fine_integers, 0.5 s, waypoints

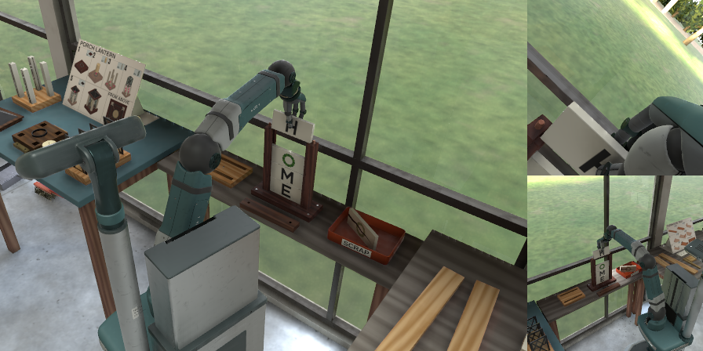R 216 -561 323, 0 4 -100, 24 -97 -4, 8, tips 15 39 125, 22 61 126, 3 61 126. Base. Camera -734 424 1118, 59 -54 -59, -66 -75 3
21550,-56090,32273,-30822,-3693,7,776,1533,3853,12476,2206,6145,12635,347,6112,12595,0,0,0

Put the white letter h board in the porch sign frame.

21558,-56022,31178,-31663,-3780,-150,0,1475,4772,12191,2166,5848,12488,378,5671,12432,5,0,2
